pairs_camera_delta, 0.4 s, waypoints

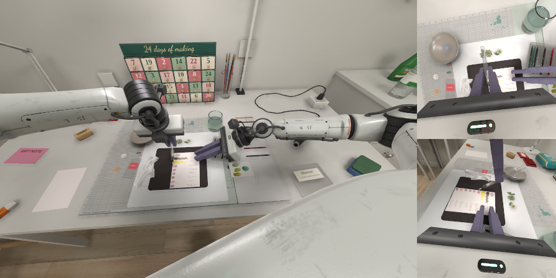R -40 65 549, -83 39 41, -2 -75 66, 14. L -139 15 524, -2 37 93, 100 -5 4, 12. Base. Head -22 49. Camera 483, 0 -66 -75

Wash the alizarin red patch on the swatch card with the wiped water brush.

R: position x=+1 y=+2 z=+2 rotation rx=-0.1 ry=+0.2 rz=-0.2 | L: position x=+1 y=+4 z=+6 rotation rx=+0.1 ry=+0.2 rz=-0.1 grip=-3 | base forward=+0 left=+0 turn_left=+0.0
